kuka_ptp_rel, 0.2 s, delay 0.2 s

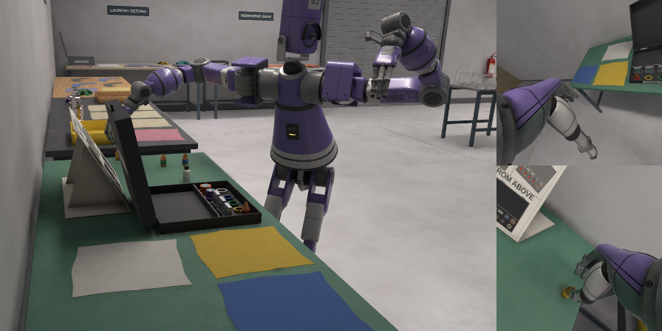R joints 106 121 -98 93 85 -38 15, 245 -688 94, 0 1 -100, 77 -63 0, 30, tips 15 24 124, 24 69 125, 6 70 126, -10 40 66. L joints 40 91 37 121 98 -102 32, 351 364 383, 0 0 -100, -100 0 0, 96, tips 15 12 123, 21 -106 124, 4 -106 125, -13 -107 122. Torso joints 434. Base. Camera 1854 599 556, -88 -38 -27, -41 91 3

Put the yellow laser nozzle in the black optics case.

R: PTP_REL {A1 0.00, A2 -0.37, A3 -1.05, A4 -0.43, A5 0.00, A6 1.06, A7 0.08}
